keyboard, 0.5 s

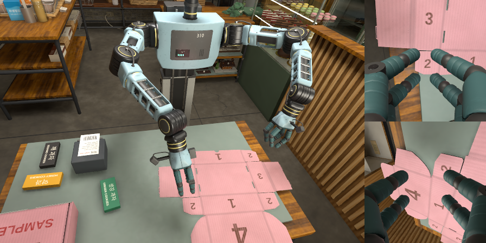R 56 632 381, 24 87 -43, -13 47 87, 42, tips 19 -28 131, 19 30 131, -19 30 131, -19 -30 131. L 421 635 602, -24 94 -26, -95 -28 -16, 12, tips 19 14 131, 19 -14 131, -19 -14 131, -19 14 131. Base. Camera 776, 5 67 74, 100 -7 0

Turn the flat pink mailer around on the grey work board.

R> d1 f63 w1 k2 l1 x27 thumb 0 9 0 index 0 -9 0 middle 0 -9 0 ring 0 9 0 L> f63 s1
